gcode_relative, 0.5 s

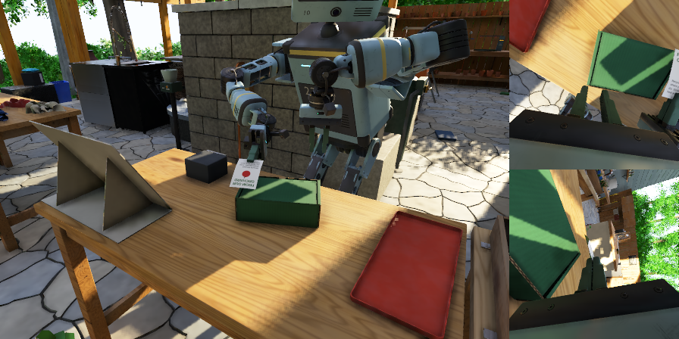R 635 123 152, 81 54 -24, 20 13 97, 0. L 511 274 201, -1 0 -100, 60 -80 -1, 24. Base. Camera 1204 758 511, -62 -67 -42, -73 68 -1

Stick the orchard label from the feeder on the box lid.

T1 G91 G1 X-50.1 Y44.4 Z-1.9 A-0.5 B0.8 C3.7 S0.4
